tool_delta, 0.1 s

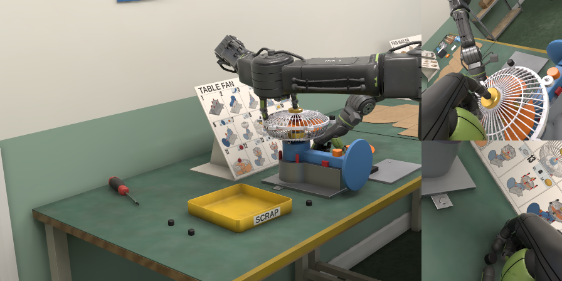R 333 561 1799, 0 100 0, -97 0 23, 12, tips 17 27 106, 18 64 107, 6 43 74, -10 41 66, -22 39 59. L 174 342 1621, 17 98 9, -89 19 -40, 55, tips 15 1 124, 15 -94 125, 6 -44 74, -10 -41 66, -21 -39 59. Base. Camera 557, -1 25 97, 100 5 0

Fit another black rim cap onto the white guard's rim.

R501500500500500500495t500504500i500496500m500500499r500500500l500500500 L500506512495501499485t500500500i501518501m500500500r500500500l500500499 B500500500
